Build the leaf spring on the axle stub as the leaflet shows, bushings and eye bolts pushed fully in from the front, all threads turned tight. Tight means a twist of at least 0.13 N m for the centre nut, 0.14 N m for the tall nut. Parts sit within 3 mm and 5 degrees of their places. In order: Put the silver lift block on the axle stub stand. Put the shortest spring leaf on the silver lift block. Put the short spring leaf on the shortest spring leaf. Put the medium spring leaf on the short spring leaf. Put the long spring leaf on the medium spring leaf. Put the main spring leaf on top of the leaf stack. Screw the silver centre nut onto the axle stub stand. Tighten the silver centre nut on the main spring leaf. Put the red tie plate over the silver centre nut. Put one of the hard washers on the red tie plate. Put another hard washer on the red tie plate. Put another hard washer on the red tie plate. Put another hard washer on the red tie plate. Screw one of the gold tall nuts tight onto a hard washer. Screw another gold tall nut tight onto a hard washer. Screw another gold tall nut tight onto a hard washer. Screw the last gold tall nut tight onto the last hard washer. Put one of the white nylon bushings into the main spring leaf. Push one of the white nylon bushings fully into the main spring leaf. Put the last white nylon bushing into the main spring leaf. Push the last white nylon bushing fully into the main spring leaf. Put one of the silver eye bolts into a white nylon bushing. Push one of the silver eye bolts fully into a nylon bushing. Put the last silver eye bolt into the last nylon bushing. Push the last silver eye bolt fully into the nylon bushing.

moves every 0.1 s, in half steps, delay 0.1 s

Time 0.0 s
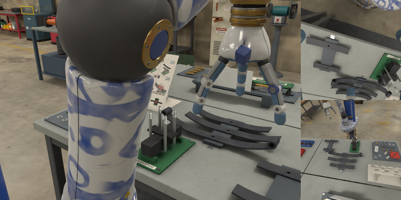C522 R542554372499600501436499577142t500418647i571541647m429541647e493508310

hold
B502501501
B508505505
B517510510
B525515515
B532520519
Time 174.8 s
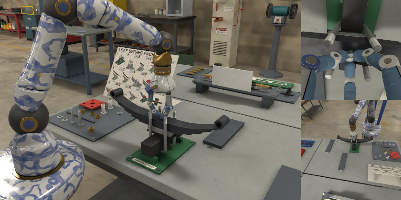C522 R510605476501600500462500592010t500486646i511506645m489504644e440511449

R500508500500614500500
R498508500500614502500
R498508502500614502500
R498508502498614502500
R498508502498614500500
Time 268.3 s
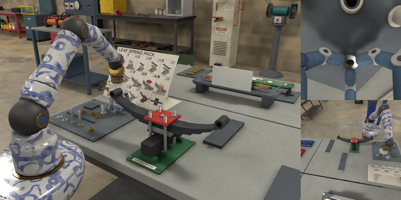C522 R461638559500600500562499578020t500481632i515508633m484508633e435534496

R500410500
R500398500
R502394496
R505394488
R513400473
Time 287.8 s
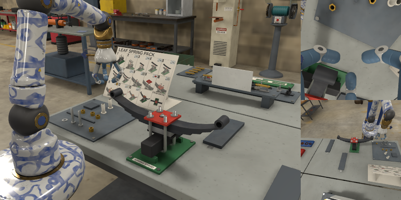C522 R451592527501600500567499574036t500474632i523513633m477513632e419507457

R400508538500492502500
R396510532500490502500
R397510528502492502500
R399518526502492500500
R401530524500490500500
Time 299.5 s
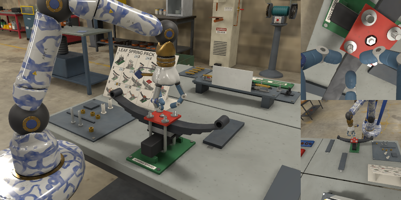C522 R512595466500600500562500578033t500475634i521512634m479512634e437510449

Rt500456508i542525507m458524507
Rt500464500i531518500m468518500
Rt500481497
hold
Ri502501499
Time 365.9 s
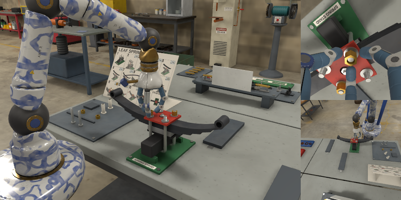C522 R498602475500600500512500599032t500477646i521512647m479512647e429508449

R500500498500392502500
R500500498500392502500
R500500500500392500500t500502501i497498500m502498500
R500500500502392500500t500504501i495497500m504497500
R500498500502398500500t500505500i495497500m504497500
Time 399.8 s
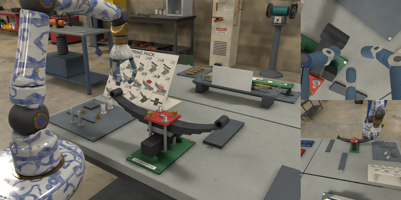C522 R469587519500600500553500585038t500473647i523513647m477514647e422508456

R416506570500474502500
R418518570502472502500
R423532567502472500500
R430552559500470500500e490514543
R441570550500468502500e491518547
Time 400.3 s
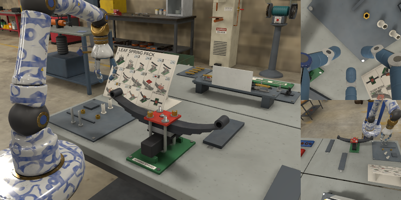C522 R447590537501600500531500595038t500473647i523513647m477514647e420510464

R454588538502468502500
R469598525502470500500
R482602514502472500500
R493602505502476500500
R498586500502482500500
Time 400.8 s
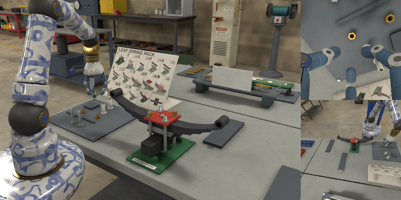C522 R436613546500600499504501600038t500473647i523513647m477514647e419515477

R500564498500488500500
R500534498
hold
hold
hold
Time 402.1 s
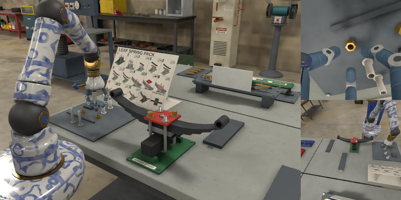C522 R436627547500600500494500600038t500473647i523513647m477514647e422519482

R500538498500486500500
R500542500500486500500
R500534500502492500500
R500530498502496500500
R500526498
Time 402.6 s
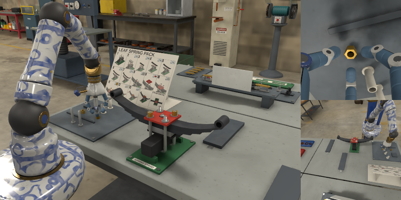C522 R436635547500600500486500599038t500473647i523513647m477514647e423521486

hold
R500504500
hold
Rt500505500i496498500m504497500
hold
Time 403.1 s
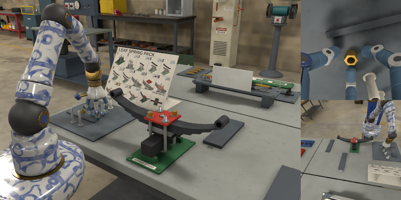C522 R436638546500600500486500599038t500473647i523513647m477514647e424523487

Rt500505500i496498500m504497500
Rt500505500i496497500m504497500
Rt500505500i496497500m504498500
Rt500505500i496497500m505498500
Rt500505500i495498500m505498500
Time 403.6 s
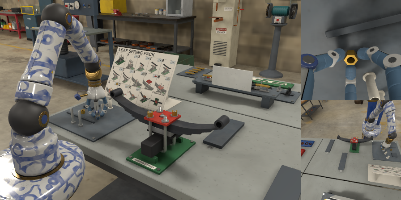C522 R436638546500600500486500599022t500482647i517510647m483509647e424523487

Rt500505500i495498500m505497500
Rt500505500i495498500m505497500
Rt500504498i495497497m505497497
Rt500509495i488492492m513492492
Rt500515491i481488487m520489487
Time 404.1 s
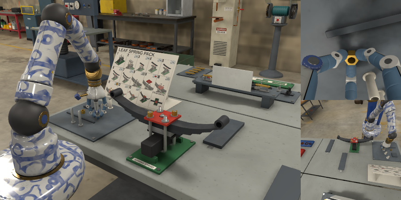C522 R436638546500600500486500599015t500485647i514508647m487508647e424523487

Rt500516491i480488487m520489487
Ri481489488
hold
Rt500514492
hold
R500486500500498500500
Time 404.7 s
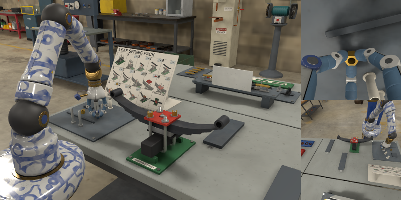C522 R436638546500600500486500599013t500486646i514508646m488508646e424523487

R500460500500494500500
R500432500500486500500
R502410498500478500500
R507398493498472502500
R513394489498470502500
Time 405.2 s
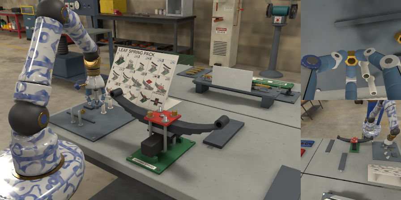C522 R436623546500600501474499596013t500486646i514507646m488508646e423518481

R522396482500468500500
R531400475500464500500
R542408466498462502500
R550418459498462502500
R561430450500462500500
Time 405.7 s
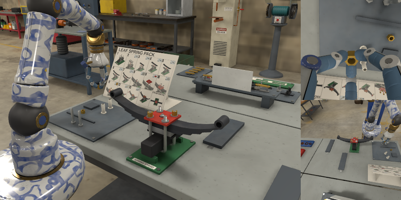C522 R444597540500600500445500583013t500486646i514507646m488508646e422511467

R568442441500464500500
R575456437498464500500
R579470436498466500500
R581480432500468500500
R584488428500470500500
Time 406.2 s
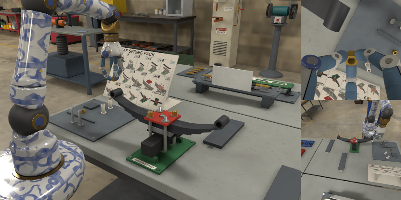C522 R463585524499600500421499561013t500486646i514507646m488508646e423508457

R584496428498470500500
R584500430498472498500
R584500430500472498500
R584498428500472500500i480490488m518488488
R584500430500472500500
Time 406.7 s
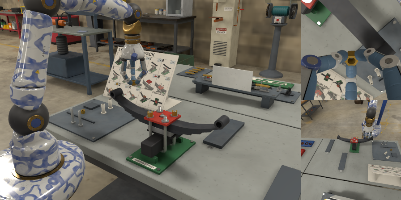C522 R485584505500600500408499539013t500486646i514507646m488508646e426508452

R584502430498472498500
R579510432498470498500
R571526437500468500500
R553542455500472500500
R529552477500480498500
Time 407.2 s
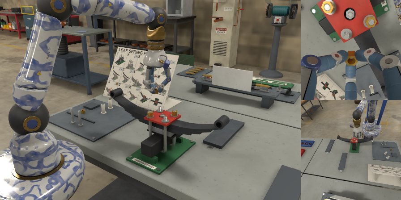C522 R506588488499600500401499513013t500486646i513508646m487507646e435510452

R507544493500488498500
R500522500
hold
hold
Ri481489488m519489488
R500500500498496500500
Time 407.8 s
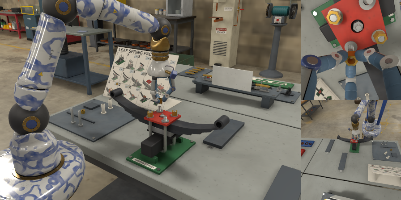C522 R508595487500600500400500505013t500486646i513508646m487507646e439511452

R500504500500488500500
R500510502500478500500
R500512502500472500500
R500512502500474500500
R500510500500480500500
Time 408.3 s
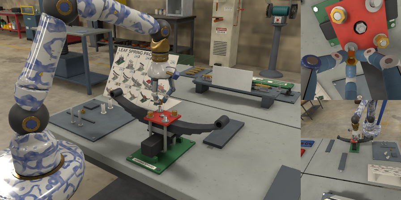C522 R508597487500600500400500491013t500486646i513508646m487507646e439511452

R500510500500486500500
R500514500
R500516500
R500518500
R500514500
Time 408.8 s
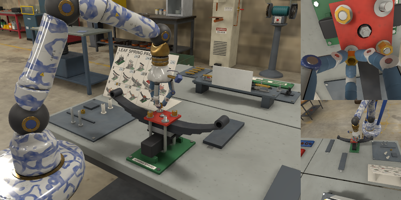C522 R508600487500600500402500481013t500486646i513508646m487507646e440512452

hold
hold
R500504500500544500500t500512494i483489489m517490489
R500504500500590500500t500511495i484490491m516490490e492502515
R500504500500612500500i485491491m515491491
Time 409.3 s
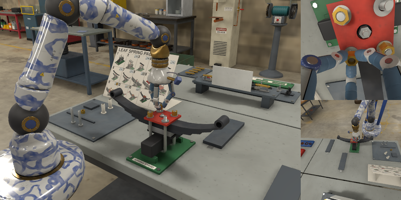C522 R508601487500600500400500491013t500486646i514507646m488508646e440512453

R500504500498612500500t500510495m514491491
R500504500498612500500i485493492m513491492
R500504500500614500500t500510495
R500504500500614500500
R500504502500614500500m512492493
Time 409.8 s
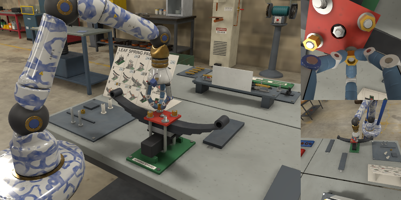C522 R508601487500600500439500579013t500486646i514507646m488508646e439512456

R500504502498612500500i486494493
R500502502500612500500
R500502502500614500500
R500502502500614500500
R500502502500612500500
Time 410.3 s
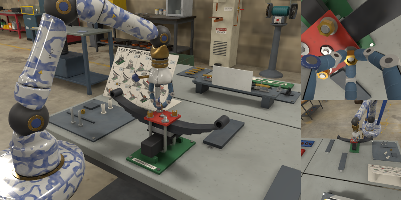C522 R508601487500600500535500594014t500485646i514506646m488507646e437513459

R500502502500612498500
R500502502500614498500
R500500502500614498500
R500500502500614500500
R500500502500612500500
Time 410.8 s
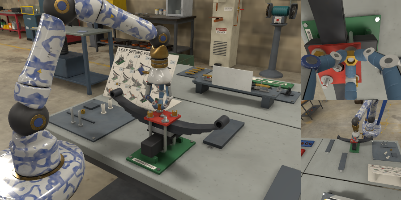C522 R508602487500600500598500520014t500485646i514507646m487507646e436513462

R502500502500612498500
R502500502500612498500e489504525
R500500502500612498500
R502498502500612498500
R502498502500612498500
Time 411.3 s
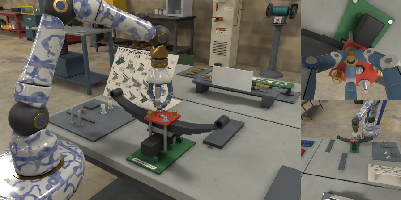C522 R507602487500600500569500427014t500486646i513507646m487507646e434514467

R500498502500612498500
R500498502500612498500
R500498500500610498500
R500496500500610498500
R500496500500604498500t500507497i490495495m510493495
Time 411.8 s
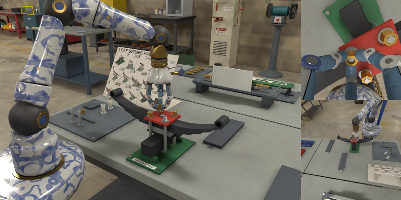C522 R507602487500600500474500403014t500486646i514508646m487508646e431516473

R500496502500566500500t500502499i496498498m503498498
R500496502500526500500t500499500i500501500m499500500
Rt500499500i500501500m499500500
Rt500498500i501501500m498500500
Rt500498499i501501499m498501499
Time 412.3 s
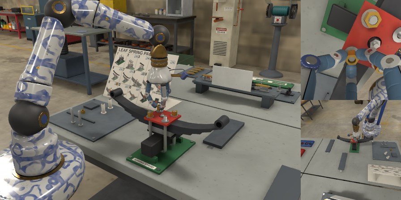C522 R508602487500600500431500428017t500484646i516509647m486509647e430517477

Rt500494500i504502499m495503500
Rt500494500i505503499m495503500
Ri504502500
Rt500497500i502501500
R500500498500492500500
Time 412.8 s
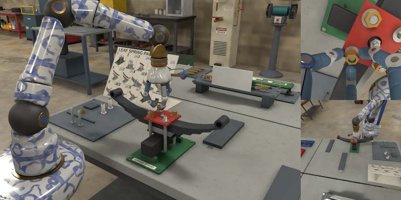C522 R508601487500600500431500428029t500478646i520511646m481511646e430517477

R500500498500456500500
R500500498500416502500
R500500500500394502500
R500500500500390502500
R500500500500390502500
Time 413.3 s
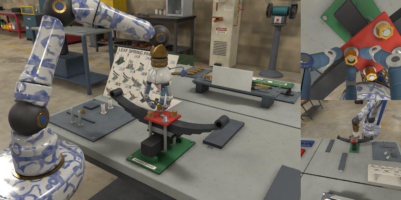C522 R508602487500600500475500403031t500476646i521512646m480512646e432516473

R500500500500388500500
R500500500500388500500
R500500498500390502500
R500500498500390502500
R500500500500390502500
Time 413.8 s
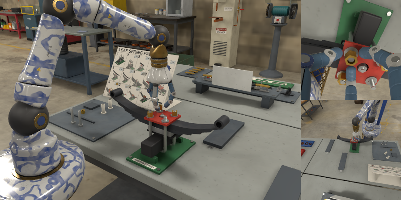C522 R507601487500600500569500428031t500476646i521512646m480512646e434514466

R500500500500390502500
R500500500500390502500
R500500500500390502500e505500490
R500500500502390502500
R500500500502388502500
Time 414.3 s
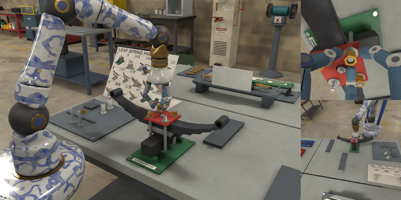C522 R507601487500600500598500519031t500476646i521512646m480512646e436513462

R500500498500388500500
R500500500500390500500
R500500500500390502500
R500500500500390502500
R500500500500390500500
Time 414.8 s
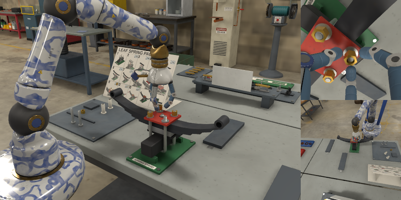C522 R508601487500600500536500593031t500476646i521512646m480512646e437512459

R500500500500390500500
R500500500500388502500
R500500500500388502500
R500500500502390500500t500502500i498499500m502498500
R500500500502390500500t500504500i496498500m504497500
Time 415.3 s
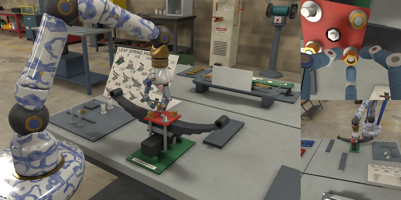C522 R508602487500600499440500580031t500476646i521512646m480512646e439512456

R500500500500396500500
R500500500500434500500t500504500i496498500m504498500e500500502
Rt500504500i496498500m504498500
R498500500500496500500t500504500m504498500
Rt500504500i496498500m504498500
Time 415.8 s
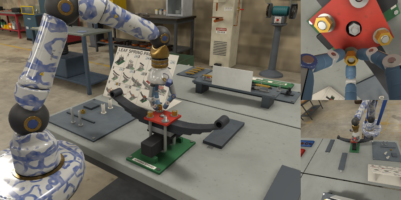C522 R508602487500600500403500523020t500482646i516509646m485509647e439512454

Rt500504500i496498500m501500500
R500500500500508500500t500501499i497499499m504498498
R500500500500546500500t500505497i493496496m509495495
R500500500500586500500t500507496i491495494m511493494
R500500500500606500500i490495494
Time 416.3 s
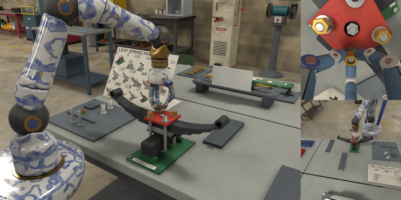C522 R507602487500600500407500536016t500484646i514508647m487508647e439512455

R500498500498610500500t500508496i489495494m511493493
R500498500498610500500t500509496i488494494m512492493
R500498500500610498500i487494493m513492492
R500498500500612498500
R500498500500612500500
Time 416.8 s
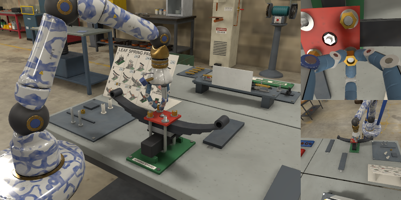C522 R508602487500600500478500597014t500485646i514507646m487507646e438512457

R500498500500610500500
R500498500500610500500
R500498500500612498500
R500498500500612498500
R500498500500610498500
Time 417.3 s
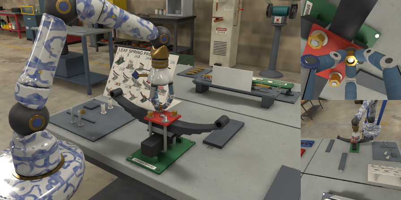C522 R508602487500600500571500571014t500484646i513507646m487507646e437513460

R500498502500610500500
R500498502500610500500
R500498502500612498500
R500498502500612498500
R500498502500610498500
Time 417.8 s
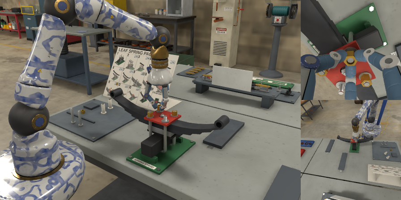C522 R508602487500600500598500478014t500484646i513507646m487507646e435513464

R500498502500610500500
R500496502500610498500e489506525
R500496502500610498500
R500496502500610498500
R500498502500612498500
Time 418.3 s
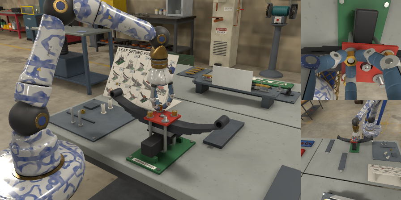C522 R507602487500600500534500406014t500485646i513508646m487508646e433515469

R500496502500612498500
R500496502500610498500
R500496502500602498500t500507497i491494495m510493495
R500496502500566500500t500502499i497498498m503497498
R500496500500526500500t500499500i500501500m499500500
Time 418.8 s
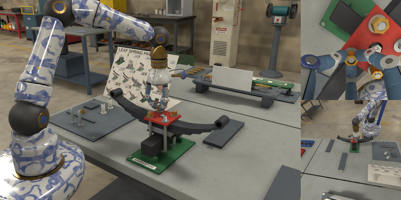C522 R508603487500600500440500420014t500485646i514508646m487508646e431517476

R500496500t500499500i500501500
Rt500498500i501501500m498500500
Rt500497500m498501500
Rt500494500i504502499m494503500
Ri504502500
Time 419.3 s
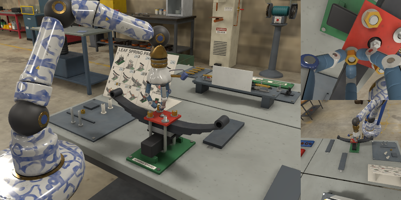C522 R508602487500600500431500427020t500483646i516509647m485509647e430517477

Rt500496500
hold
R500500500500492500500
R500500500500456500500t500499501
R500500500500416502500
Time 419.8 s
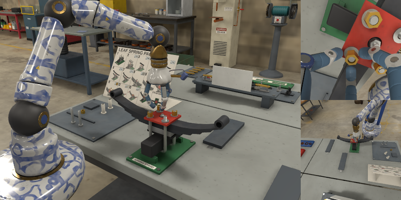C522 R507602487500600500433500426030t500477646i520511647m480512647e430517476

R500500498500394502500
R502500500500390502500
R500500500500390500500
R500500500500390500500
R498500498500388502500
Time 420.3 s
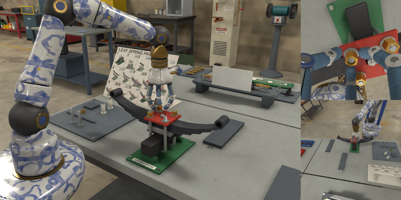C522 R508602487500600500515500401031t500476647i520511647m480512647e433515470

R500500500500388502500
R502500500500390502500
R500500500500390502500
R500500500500390502500e505498488
R500500500502390502500
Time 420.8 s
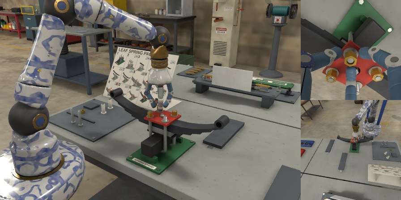C522 R508602487500600500592500460031t500476647i520511647m480512647e435513464

R500500500500390502500
R500500498500390500500
R500500500500388502500
R500500500500388502500
R500500500500390502500
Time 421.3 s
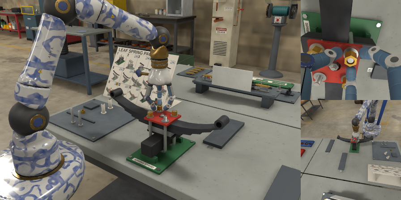C522 R508602487500600500583500556031t500476647i520511647m480512647e437513461

R500500500502390502500
R500500500502390502500
R500500500500390500500
R498500500500390500500
R498500500500388500500
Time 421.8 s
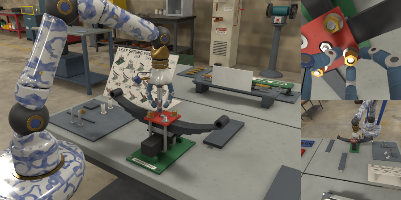C522 R508602487500600500497500600031t500476647i520511647m480512647e438512457

R500500500500388500500
R500498500500390502500t500504500i498499500m503498500e502500496
R500498500500390502500t500506500i496498500m505497500
R500500500502396500500t500506500i496497500
R500500498502434500500t500506500i495497500m505497500
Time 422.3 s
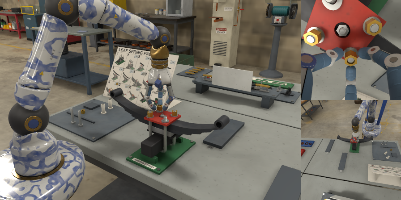C522 R507602487500600499414500551026t500479647i518511647m482511647e439512455

Rt500506500i495497500m505497500
R500500502500496500500t500504500i495498500m505497500
Rt500502499i499500499m502499499
R500500500t500506496i494497496m506496496
R500500500500508500500t500510494i489494493m511493493
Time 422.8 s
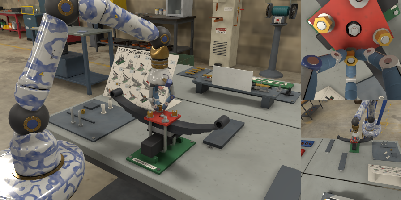C522 R508602487500600500403500523016t500484648i514508647m486508648e440512454

R500500500500546500500t500513494i485492492m514491492
R500500500500586500500
R500498500498606500500i486492493
R500498500498610500500
R500500502500610498500
